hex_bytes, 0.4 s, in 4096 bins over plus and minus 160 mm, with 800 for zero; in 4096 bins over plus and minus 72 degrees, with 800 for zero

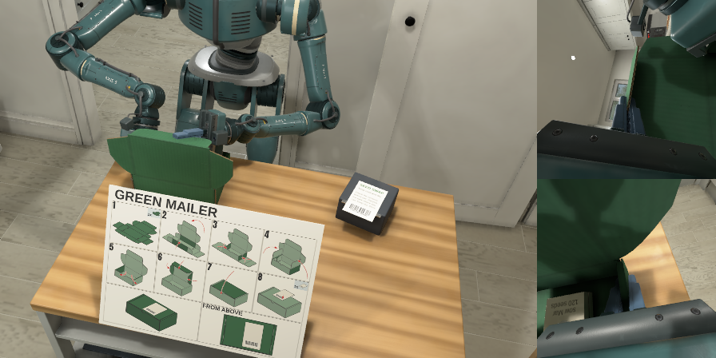R -283 983 993, -12 77 -62, -98 -1 19, 9. L -166 827 969, -74 -31 -60, -7 92 -38, 2. Base. Camera 1895, 4 70 71, 100 -5 0

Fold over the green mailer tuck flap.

800800800800800800F167F77CD80D76180078DFFF800800800
